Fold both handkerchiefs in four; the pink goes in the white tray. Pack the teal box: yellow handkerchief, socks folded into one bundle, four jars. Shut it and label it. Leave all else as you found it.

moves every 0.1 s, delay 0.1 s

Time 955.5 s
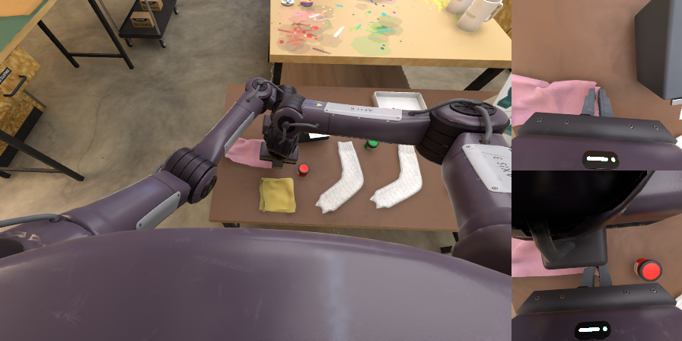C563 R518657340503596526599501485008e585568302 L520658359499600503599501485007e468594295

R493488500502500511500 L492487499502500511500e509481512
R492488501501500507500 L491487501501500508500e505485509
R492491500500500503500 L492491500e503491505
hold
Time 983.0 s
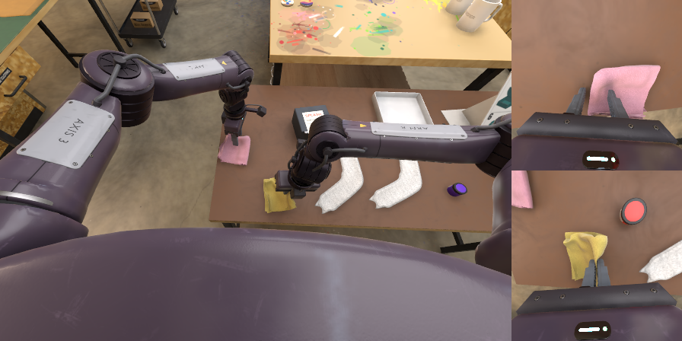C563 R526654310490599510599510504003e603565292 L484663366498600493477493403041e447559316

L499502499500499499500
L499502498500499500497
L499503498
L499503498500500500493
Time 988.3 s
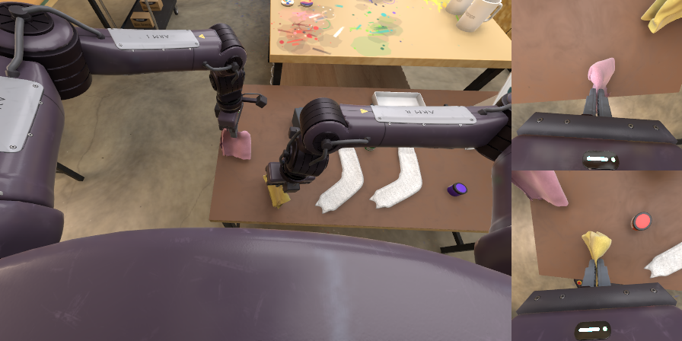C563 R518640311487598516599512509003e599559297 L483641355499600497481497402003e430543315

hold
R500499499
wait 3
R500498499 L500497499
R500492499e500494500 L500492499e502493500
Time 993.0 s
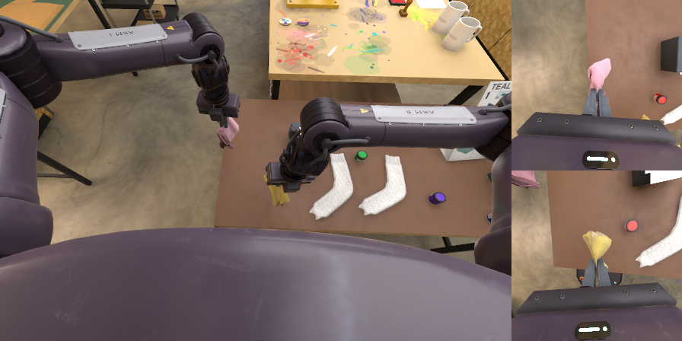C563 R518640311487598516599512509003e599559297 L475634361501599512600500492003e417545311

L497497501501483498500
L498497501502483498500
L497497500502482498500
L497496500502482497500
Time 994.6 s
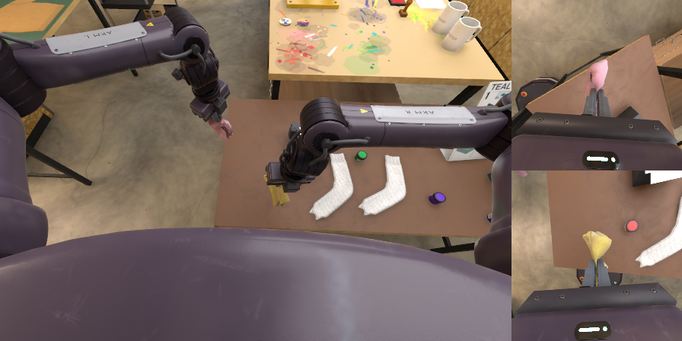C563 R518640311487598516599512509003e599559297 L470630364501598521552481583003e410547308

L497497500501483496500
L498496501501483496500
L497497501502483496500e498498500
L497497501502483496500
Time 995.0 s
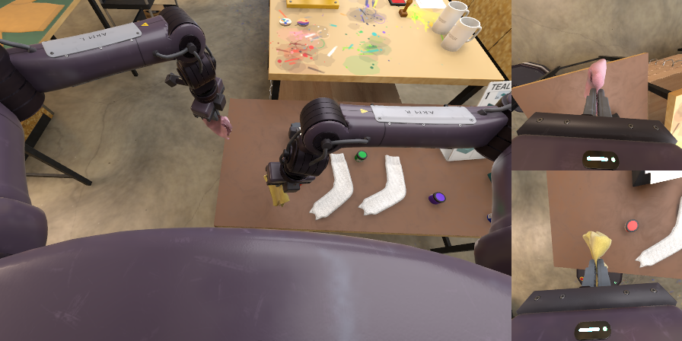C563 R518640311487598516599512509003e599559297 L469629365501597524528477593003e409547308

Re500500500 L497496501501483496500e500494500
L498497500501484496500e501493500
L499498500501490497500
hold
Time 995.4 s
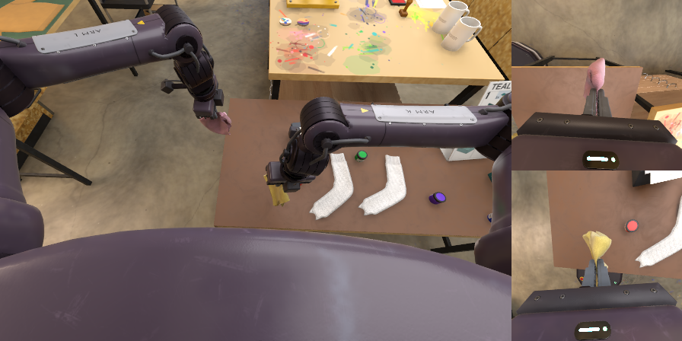C563 R518640311487598516599512509003e599559297 L468628366501597526505474597003e408545307

hold
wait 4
B500498500
B501493500
B501487500
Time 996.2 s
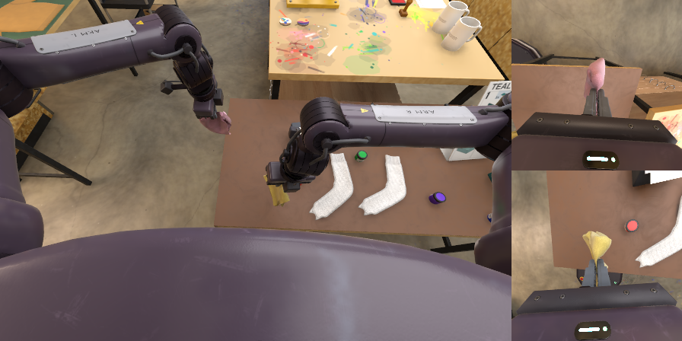C563 R519640311487598516599512509003e600559297 L468628366501597526505474597003e409545307

B502481500
B503475500
B503469500
B503464500
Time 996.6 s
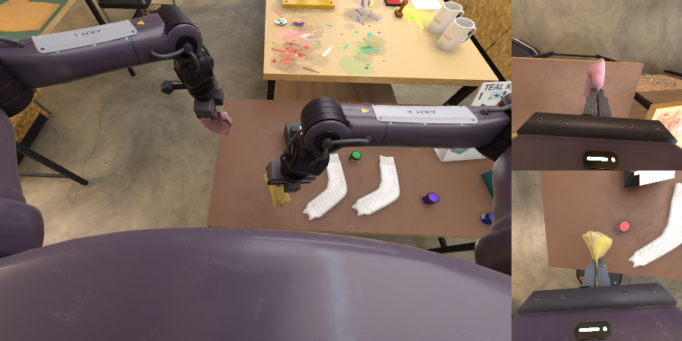C563 R519640311487598516599512509003e602559297 L468628366501597526505474597003e411545307

B504460500
B505456500
B505451500
L501499499 B505447500
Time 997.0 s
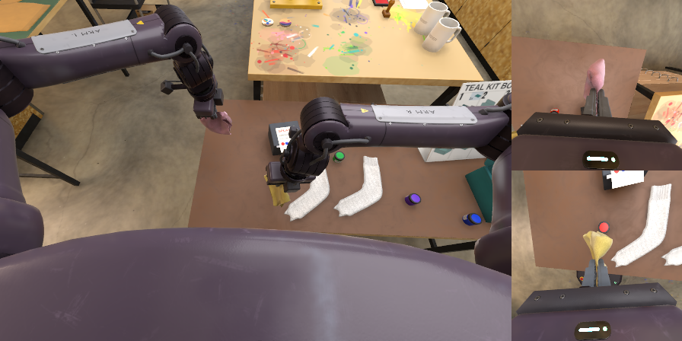C563 R519640311487598516599512509003e603559297 L468628366501597526505474597003e411545307

B506444500
B506441500
B506437500
B507435501
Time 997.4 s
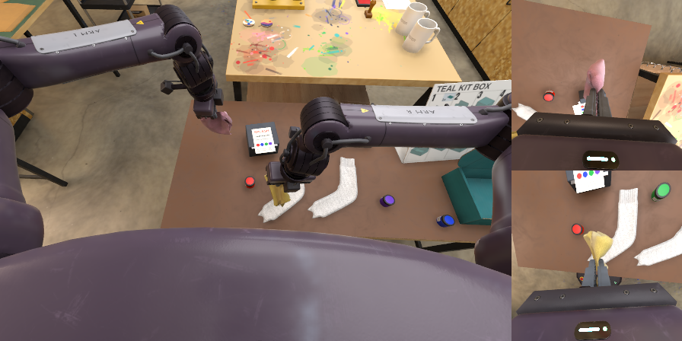C563 R518640311487598516599512509003e603559297 L468628366501597525505474597003e412545307

B507434501
B507433500
B507432500
B507432500
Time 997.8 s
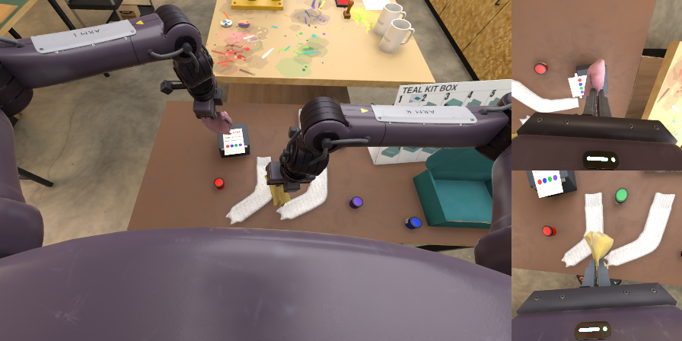C563 R518640311487598516599512509003e603559297 L468628366501597526505474597003e412545307

B506433500
B506434500
B507435500
B507437500
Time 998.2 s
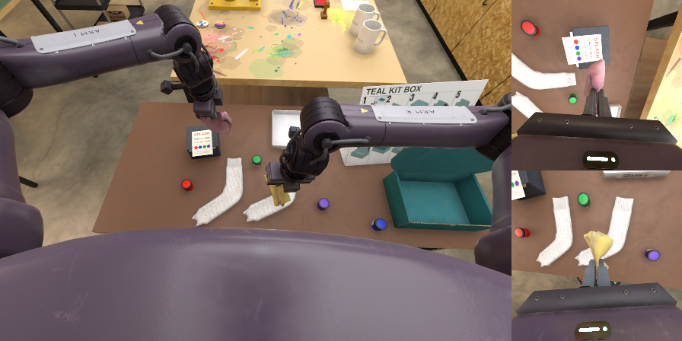C563 R518640311487598516599512509003e603559297 L468628366501597526505474597003e411545307

B506440500
B506442500
B506445500
R499499498 B505449501
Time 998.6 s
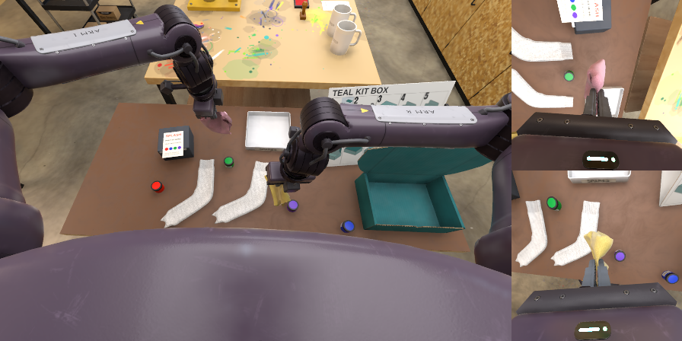C563 R518640311487598516599512509003e602559297 L468628366501597525505474597003e410545307

B504454500
B504458500
B504463500
B503468500
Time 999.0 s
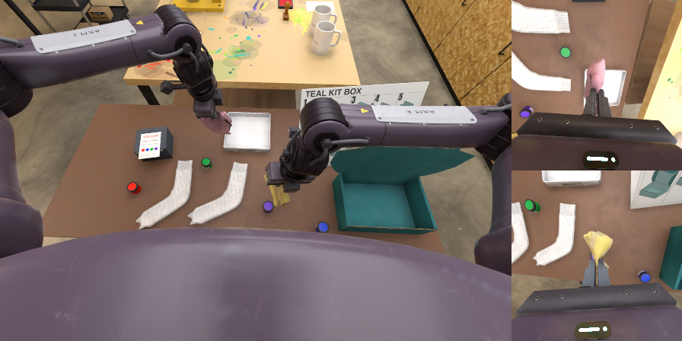C563 R518640311487598516599512509003e600559297 L468628366501597526505474597003e409545307

B503474500
B502479500
B502485500
B501491500
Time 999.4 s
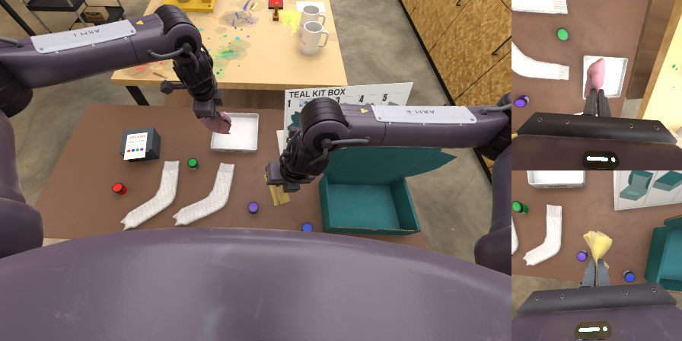C563 R518640311487598516599512509003e599559297 L468628366501597525505474597003e408545307

hold
hold
hold
hold
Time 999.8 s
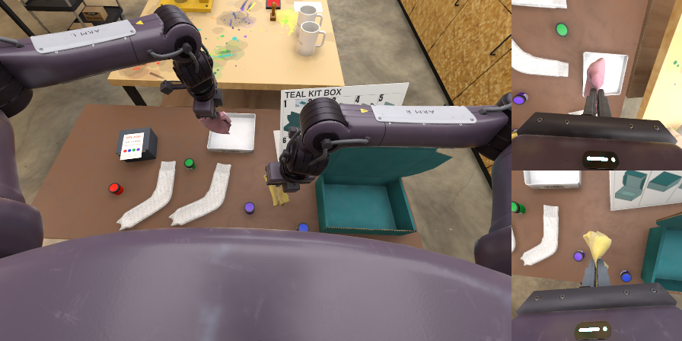C563 R518640311487598516599512509003e599559297 L468628366501597526505474597003e408545307

hold
hold
hold
hold
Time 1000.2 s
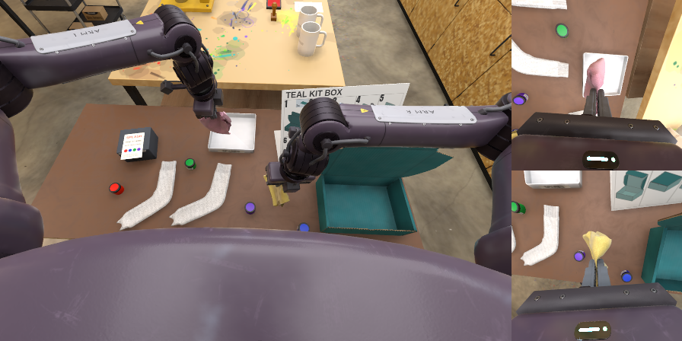C563 R518640311487598516599512509003e599559297 L468628366501597526505474597003e408545307

hold
hold
hold
L504506511501500500500
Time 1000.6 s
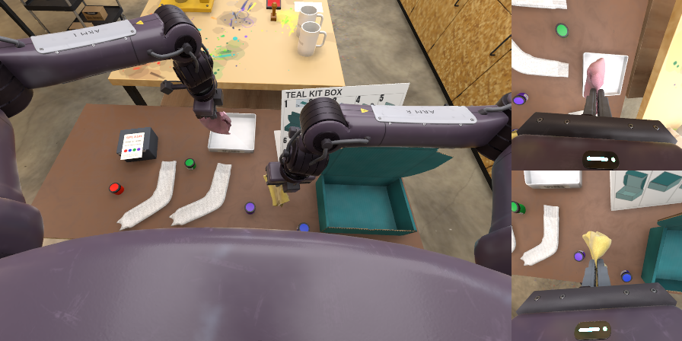C563 R518640311487598516599512509003e599559297 L468628366501597526505474597003e408545307

L507513524
L509515529501500500500
L509515529502500500500
L509515528
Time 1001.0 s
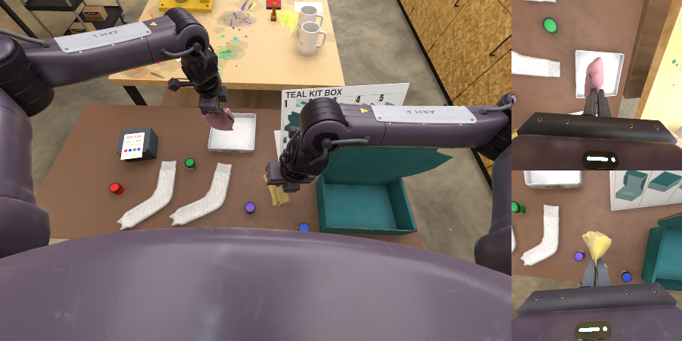C563 R518640311487598516599512509003e599559297 L471634376501596526505473596003e417549311

L508514528502500500500
L508514528502501500500
L508514527
L506516521502500500500
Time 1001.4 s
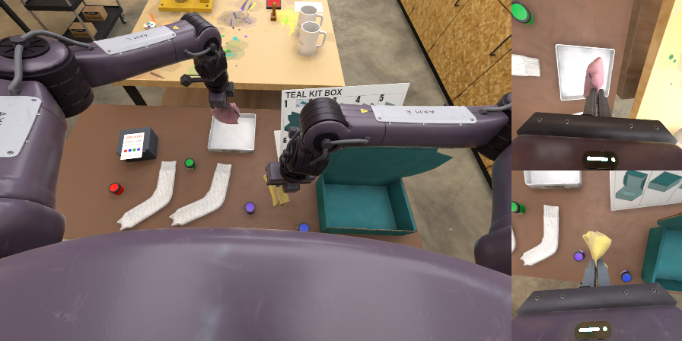C563 R518640311487598516599512509003e599559297 L475641389502596528506472596003e430553315

L504518515503500500500
L503519512
L502518512502500499500
L502519512502500499500
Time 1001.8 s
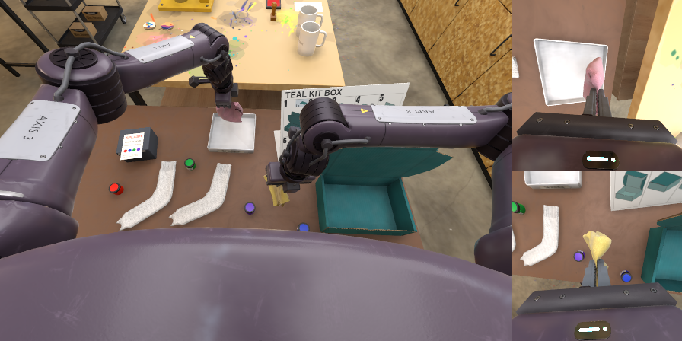C563 R518640311487598516599512509003e599559297 L477649397502595530506470595003e439559315

L502518510503500500500
L502513501503500500500
L500509491503499500500
L498507487504499500500
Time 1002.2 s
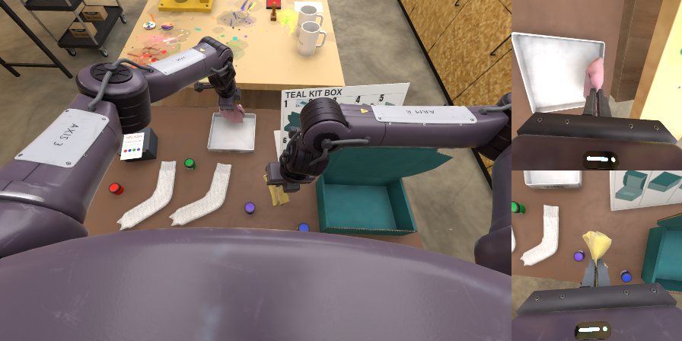C563 R518640311487598516599512509003e599559296 L477656399502594533506467594003e441563315

L498507485504500500500
L498507486503500499500
L499508487503500499500e490501499
L500508489e492502497
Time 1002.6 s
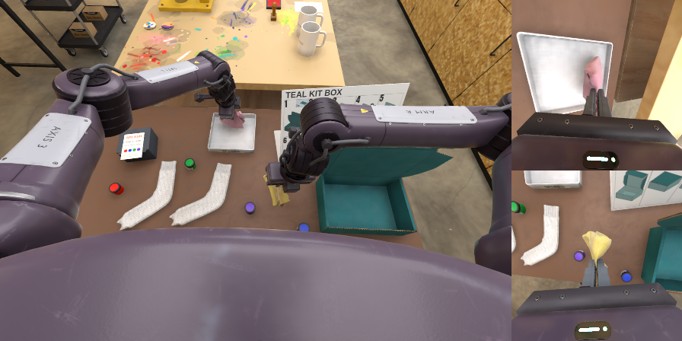C563 R518640311487598516599512509003e599559297 L477660394503592538505462592003e433564314

L499508489502500500500e493505497
L499509488502500500500
L499508490503500500500
L499508490
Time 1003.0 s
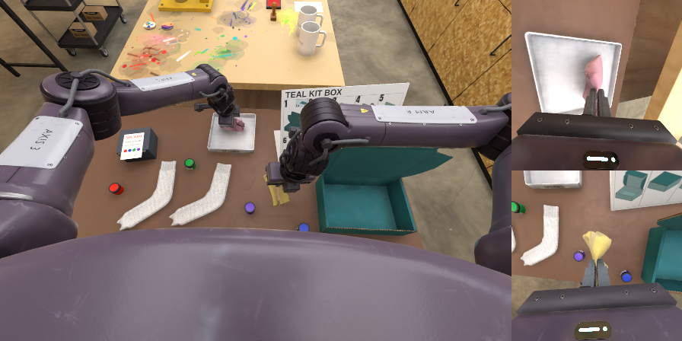C563 R518640311487598516599512509003e599559297 L477664390503591542505458591003e428565312

L499509489502500500500
L499508489503500500500
L499508489
L499509490502500500500
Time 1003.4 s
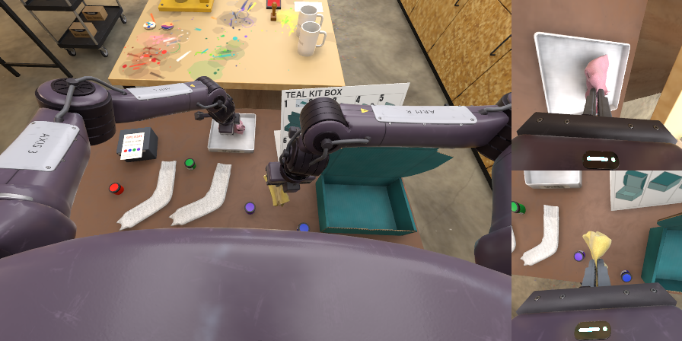C563 R518640311487598516599512509003e599559297 L476668386503589545505455589003e425567311

L500511491503500500500
L500512491503500500500
L499511492
L499511492502500499500
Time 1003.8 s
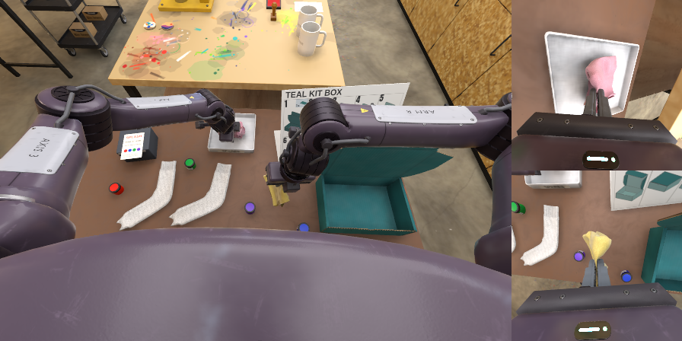C563 R518640311487598516599512509003e599559297 L476673382503588548505452588003e424570310

L499511491503500499500
L499511491503500500500
L500510492502500500500
L501506495
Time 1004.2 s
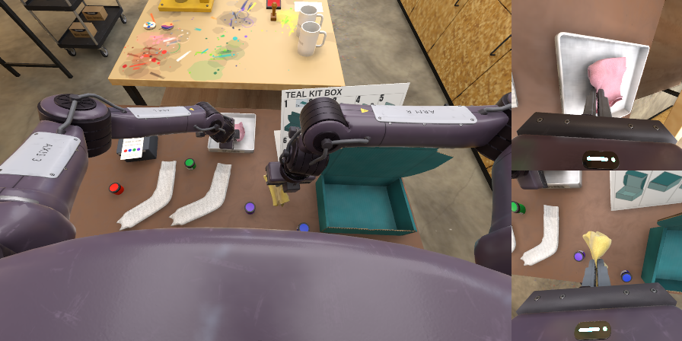C563 R518640311487598516599512509003e599559297 L476679379503586551505449586003e423573308

L500501498
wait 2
L500499499
hold
L500501498
L500503497501500500515
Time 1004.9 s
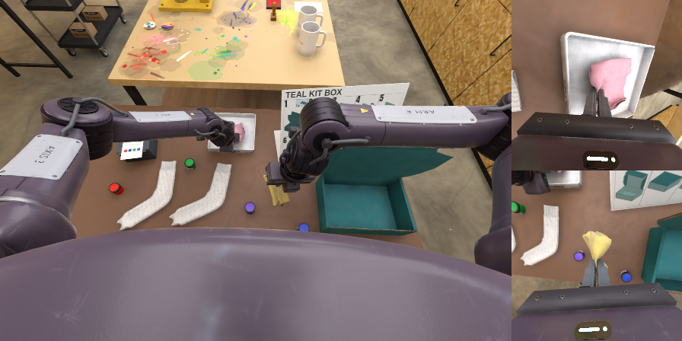C563 R518640311487598516599512509003e599559297 L476680379503586551505449586003e423574308

hold
hold
hold
hold
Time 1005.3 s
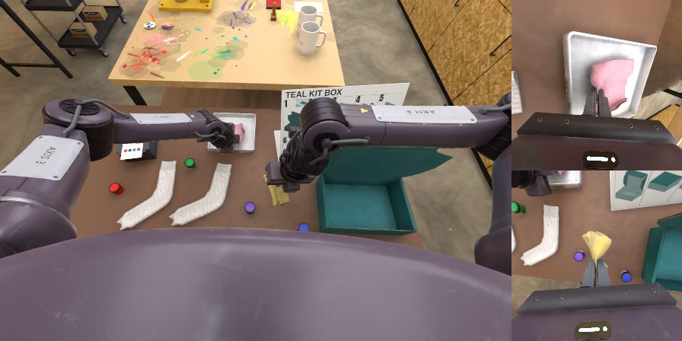C563 R518640311487598516599512509003e599559297 L476681378503585552505448585015e423574308

hold
hold
hold
L500496496
L500492494500500500503e499494502
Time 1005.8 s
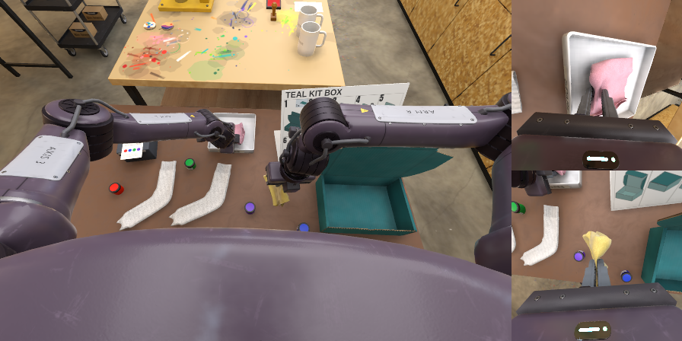C563 R518640311487598516599512509003e599559297 L476680377503586552505448585018e422574308

L500490495500500500500
L499490495500500500504
L499491495
L499490495499500500505
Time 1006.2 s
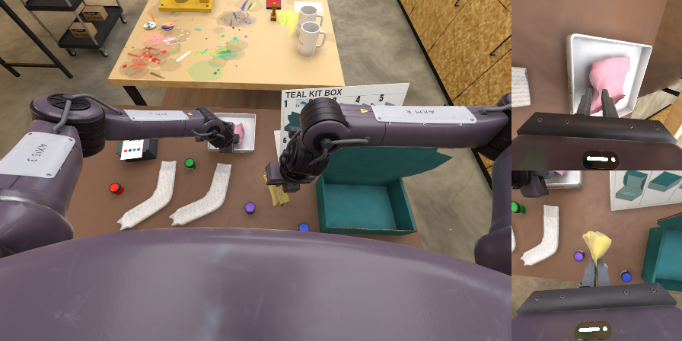C563 R518640311487598516599512509003e599559297 L476676376503586552505448585022e420571308

L499484495497500500500
L499478495495500500500
L500476494493500501500
L499476494493500501503
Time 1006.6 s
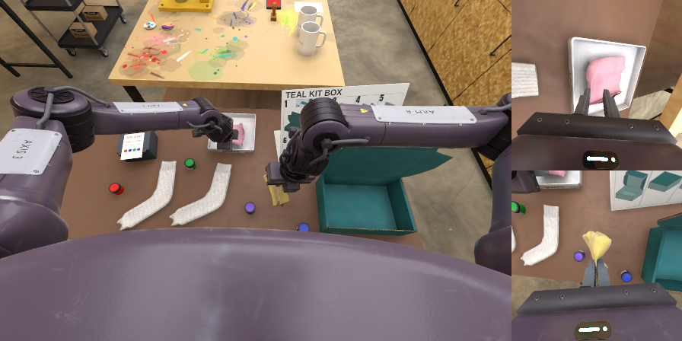C563 R518640311487598516599512509003e599559297 L476668374503589546505454589023e417567309

L499475494493500501500
L499477495493500500500
L500486496496500500500
hold
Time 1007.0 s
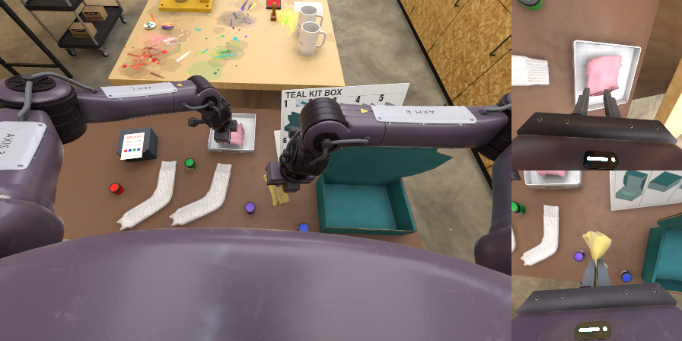C563 R518640311487598516599512509003e599559297 L475659372503593538506462592026e416562309

L500499499
hold
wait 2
R511493496500500501500
R522486494
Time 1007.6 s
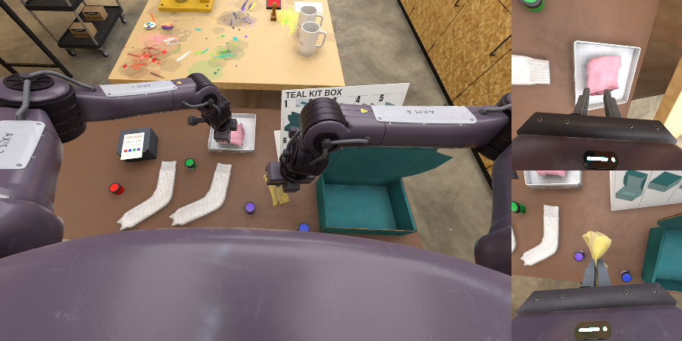C563 R519640311487598516599512509003e601559295 L475659372502593538506462592026e416562309

R527484493500501502500
R526485492
R525484493500500502500
R526485494
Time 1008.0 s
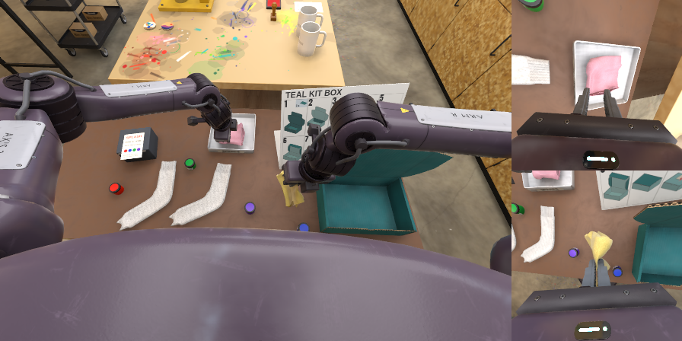C563 R530633308484597517599514508003e613555284 L475659372502593538506462592026e415562309

R534491495499501500500
R542497497
R545500497499501500500
R545500497
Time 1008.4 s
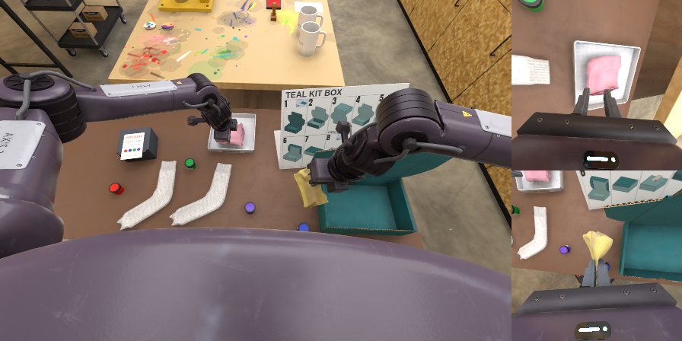C563 R546630307484597516599515507003e626552266 L475659372502593538506462592026e416562309

R545500498500501499500
R544499498500502498500
R544499498
R542501498499501499500
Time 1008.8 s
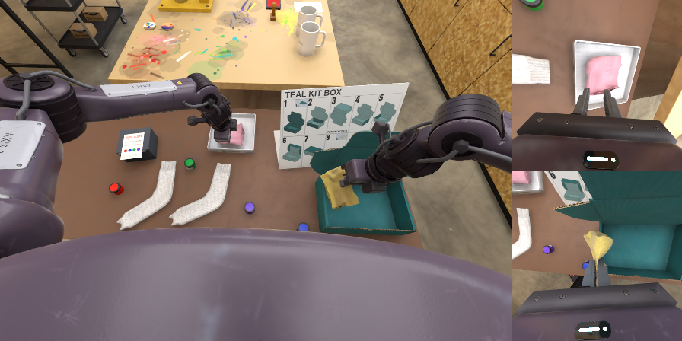C563 R566630306485598516599514505003e631549246 L475659372502593538506462592026e415562310

R533509499499501499500
R524516501499501499500
R519519502499501498500
R518520502499502498500
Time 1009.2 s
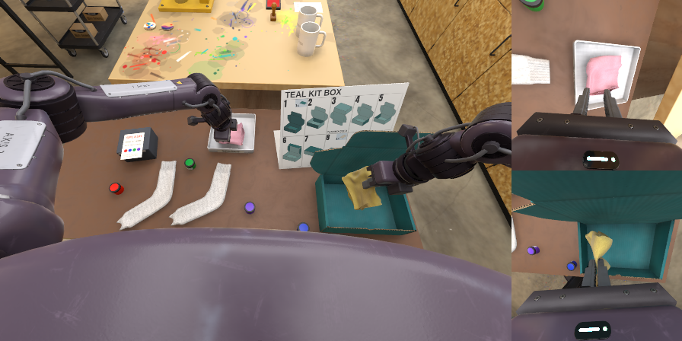C563 R580635307486598514599513503003e632548239 L475659372502593538506462592026e415562310

R518520502
R518520502499501499500
R519519501499501499500
R517518501499501498500
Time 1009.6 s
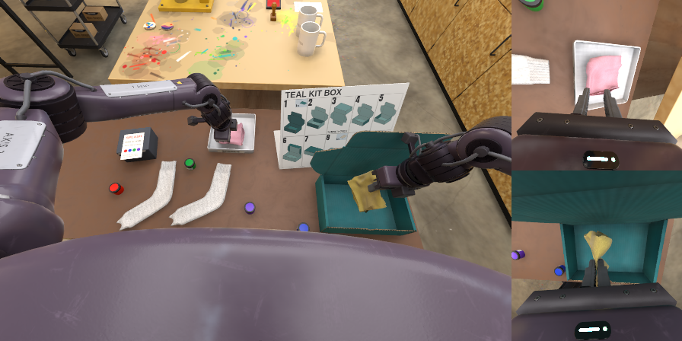C563 R588644308488599512599511501003e632549239 L475659372502593538506462592026e415562310

R510511500
hold
hold
hold
